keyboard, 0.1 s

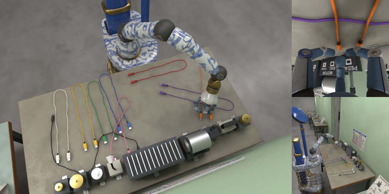R 334 1054 358, -13 84 -53, 74 -28 -61, 29, tips 0 -23 133, 20 11 133, 18 -10 95. Base. Camera 1086, 2 92 40, 100 -2 0

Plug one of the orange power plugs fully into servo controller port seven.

> a1 f6 s1 q2 x1
